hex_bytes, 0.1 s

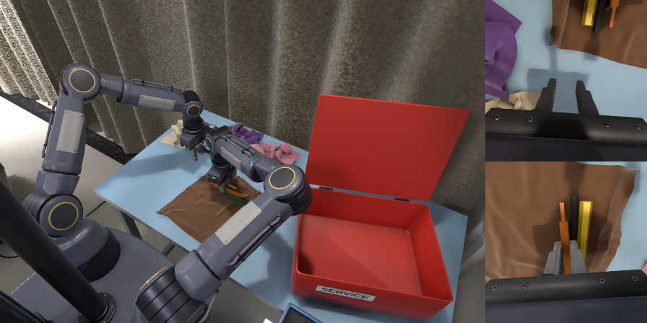R -66 837 688, 0 100 0, 46 0 89, 11. L -165 801 814, 0 100 -1, -53 0 -85, 30. Base. Camera 868, 0 72 70, 100 0 0

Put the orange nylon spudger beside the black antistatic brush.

7FD8007EF800800800EBD800800800800800800BA5800800800
